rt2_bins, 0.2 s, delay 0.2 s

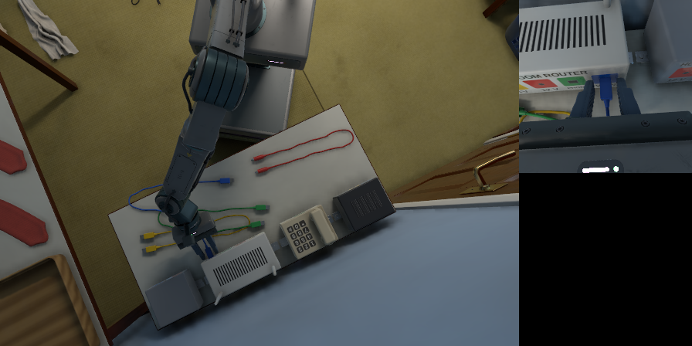R 756 24 900, 62 41 -67, 57 -82 2, 30. Camera 629 156 1938, -12 -2 -99, -15 99 0

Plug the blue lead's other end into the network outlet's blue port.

0 112 123 140 130 128 146 186
